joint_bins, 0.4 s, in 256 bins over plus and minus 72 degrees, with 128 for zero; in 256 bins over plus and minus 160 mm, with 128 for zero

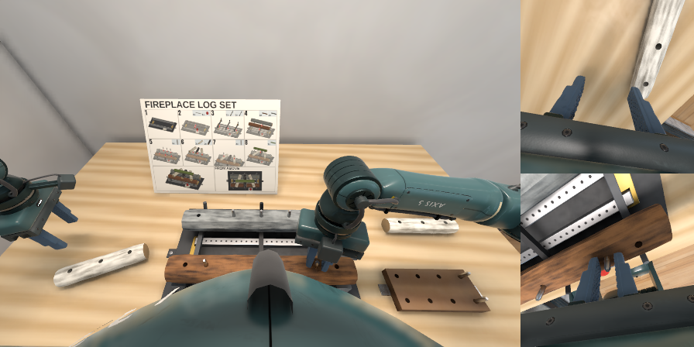R joints 66 40 -78 134 -96 97 -74, 260 -109 116, -17 4 -98, -23 -97 0, 20. L joints 77 98 -90 114 -94 76 -56, 316 474 101, 1 0 -100, -95 -30 -1, 58. Torso joints 398. Base. Head 2 46. Camera 110 3 527, 70 2 -72, 3 -100 0

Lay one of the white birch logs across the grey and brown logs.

134 133 135 130 139 132 132 134 128 128 128 128 128 128 128 135 128 128 128 128 128 128
